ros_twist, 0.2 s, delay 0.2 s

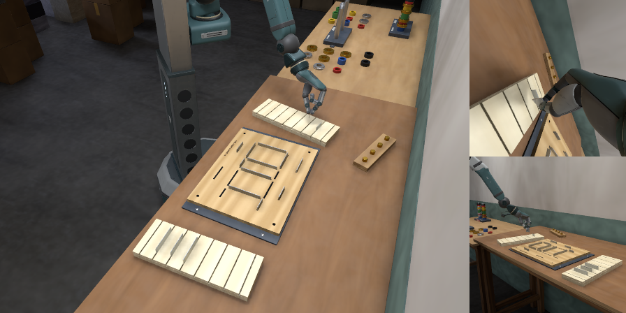R 248 -591 80, -26 -35 -90, 73 -68 6, 0, tips 15 40 124, 17 52 125, 7 44 66. Base. Camera -360 -1447 769, 26 70 -66, 94 -35 0

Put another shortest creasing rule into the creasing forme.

twist: {linear: {x: 0.000, y: 0.000, z: 0.000}, angular: {x: 0.00, y: 0.00, z: 0.00}}
gripper: {position: 0.000}
thumb: {thumb_x: 0.000, thumb_y: 0.000, thumb_z: 0.000}
index: {index_x: 0.000, index_y: 0.000, index_z: 0.000}
middle: {middle_x: 0.000, middle_y: 0.005, middle_z: -0.011}
cmd_vel: {linear: {x: -0.011, y: 0.000}, angular: {z: 0.06}}
